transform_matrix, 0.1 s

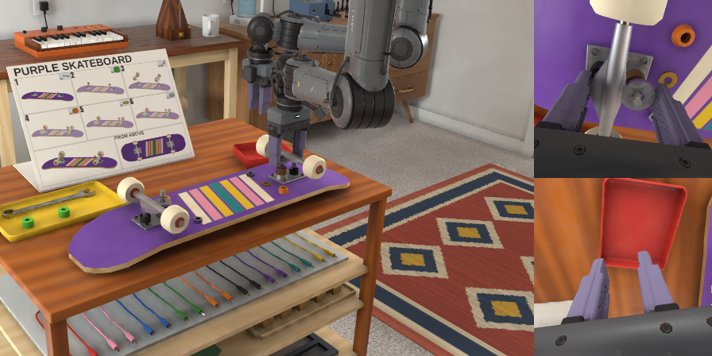R 395 -235 880, 0 0 -100, -88 48 0, 33. L 251 -36 836, 0 0 -100, 49 87 0, 64. Base. Camera -157 1337 1411, 29 -87 -40, -94 -33 4
right matrix: -0.483 -0.876 0.000 0.395 -0.876 0.483 -0.002 -0.235 0.002 -0.001 -1.000 0.880; gripper: 0.033
left matrix: -0.873 0.488 0.003 0.251 0.488 0.873 0.001 -0.036 -0.002 0.003 -1.000 0.836; gripper: 0.064
base: 0.000 0.000 0.000

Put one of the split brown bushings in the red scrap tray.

right matrix: -0.482 -0.876 0.000 0.395 -0.876 0.482 -0.004 -0.235 0.004 -0.002 -1.000 0.880
left matrix: -0.873 0.488 0.002 0.253 0.488 0.873 0.001 -0.035 -0.001 0.002 -1.000 0.874; gripper: 0.054
